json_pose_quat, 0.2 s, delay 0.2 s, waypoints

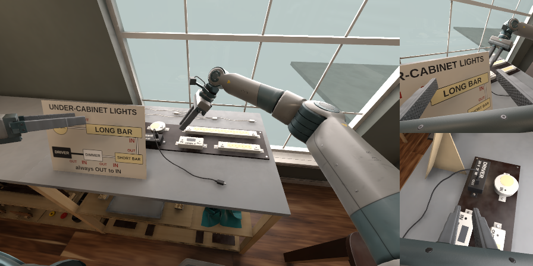R 649 173 129, -21 57 -80, 97 21 -11, 26. L 461 471 274, 76 -55 -35, -45 -83 32, 128. Base. Head 9 42. Camera 137 15 568, 73 11 -68, 15 -99 0
{"right": {"position": [0.649, 0.173, 0.129], "rotation": [0.279, -0.607, -0.728, -0.157], "gripper": 0.026}, "left": {"position": [0.461, 0.471, 0.274], "rotation": [0.266, 0.814, -0.113, 0.503], "gripper": 0.128}, "base": [0.000, 0.000, 0.000], "head": [0.153, 0.739]}

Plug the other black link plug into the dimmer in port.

{"right": {"position": [0.613, 0.111, 0.134], "rotation": [0.154, -0.686, -0.711, -0.023], "gripper": 0.025}, "left": {"position": [0.461, 0.472, 0.274], "rotation": [0.266, 0.814, -0.114, 0.503]}}
